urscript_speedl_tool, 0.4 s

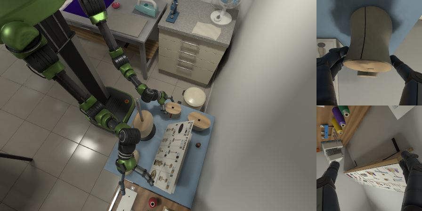R -90 804 -29, 42 41 -81, 90 -31 30, 126, tips 0 -73 146, 12 72 147, -12 72 147. L 99 1087 491, 56 76 -32, 50 0 86, 81, tips 0 50 145, 12 -47 146, -12 -50 146. Base. Camera 1921, 1 91 42, 100 -1 0

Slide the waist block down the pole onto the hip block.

speedl(in_tool([0.001, 0.000, 0.001, 0.00, 0.00, 0.00]), a=5) # right
rq_move(0) # right
set_thumb([0.000, 0.000, 0.000]) # right
set_index([0.000, 0.000, 0.000]) # right
set_middle([0.000, 0.000, 0.000]) # right
speedl(in_tool([-0.079, -0.016, -0.086, 0.05, 0.01, 0.07]), a=5) # left
rq_move(122) # left
set_thumb([0.000, 0.000, 0.000]) # left
set_index([0.000, 0.000, 0.000]) # left
set_middle([0.000, 0.000, 0.000]) # left
set_base([0.000, 0.000, 0.000])
